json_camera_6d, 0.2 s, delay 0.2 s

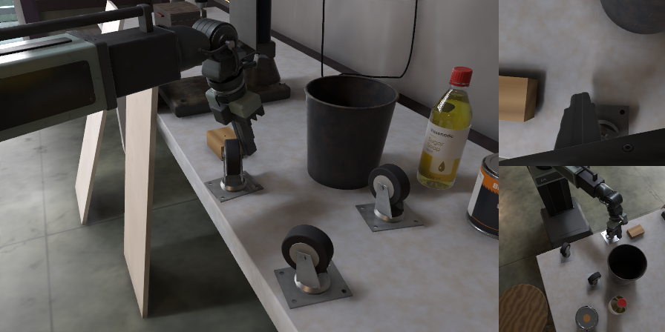R -1 -39 930, 24 70 67, 69 36 -62, 0. Camera 508, 0 -86 -51
{"arm": {"position": [-0.001, -0.039, 0.930], "rotation": [0.680, -0.615, 0.400, 0.694, 0.362, -0.622], "gripper": 0.000}}

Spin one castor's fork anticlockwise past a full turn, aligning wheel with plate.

{"arm": {"position": [-0.063, -0.036, 0.928], "rotation": [0.636, -0.632, 0.443, 0.741, 0.341, -0.578], "gripper": 0.000}}
